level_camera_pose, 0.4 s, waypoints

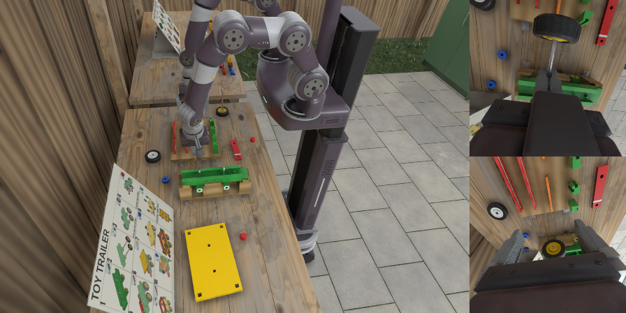R -145 731 1013, 3 98 -21, 99 0 15, 94. L -119 772 838, 0 96 29, 99 -5 14, 7. Base. Camera 1693, 2 69 72, 100 -3 0
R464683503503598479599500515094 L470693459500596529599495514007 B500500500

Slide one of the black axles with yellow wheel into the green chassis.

L470696458494591540599500514000
